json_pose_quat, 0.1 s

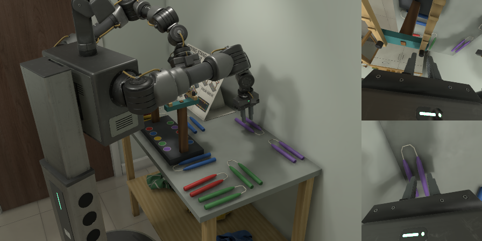R 676 -234 63, 12 -3 -99, -95 29 -12, 28. L 379 -178 309, -15 -51 -85, 96 -29 0, 28. Base. Camera -570 -1146 904, 59 65 -48, 72 -69 -4
{"right": {"position": [0.676, -0.234, 0.063], "rotation": [0.037, -0.594, 0.802, -0.048], "gripper": 0.028}, "left": {"position": [0.379, -0.178, 0.309], "rotation": [0.165, 0.772, 0.573, -0.220], "gripper": 0.028}, "base": [0.000, 0.000, 0.000]}

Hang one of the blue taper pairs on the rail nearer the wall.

{"right": {"position": [0.676, -0.233, 0.063]}, "left": {"position": [0.393, -0.158, 0.329], "rotation": [0.164, 0.772, 0.573, -0.220]}}
